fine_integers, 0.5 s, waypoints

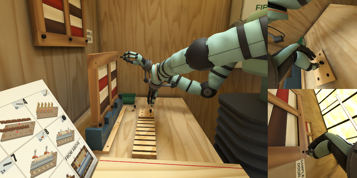R 580 -311 301, 99 -10 11, -1 71 71, 5, tips 13 30 104, 17 46 105, 4 49 105. L 437 -252 68, 13 4 -99, -23 97 1, 20, tips 12 -23 105, 18 -56 105, 4 -56 105. Base. Camera 451 593 353, 9 -97 -24, -100 -9 -1
58045,-31119,30060,6408,13457,5641,503,1312,3016,10383,1721,4627,10490,372,4931,10481,43689,-25185,6753,-3548,29868,366,1989,1242,-2317,10487,1782,-5563,10530,380,-5571,10492,0,0,0

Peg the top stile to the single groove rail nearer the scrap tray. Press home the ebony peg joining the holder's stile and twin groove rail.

58827,-31150,29901,6028,13331,6148,0,1313,3712,10183,1749,4418,10388,368,4425,10273,43701,-25171,6751,-3536,29862,367,2004,1239,-2337,10485,1785,-5560,10532,379,-5575,10489,8,-3,1
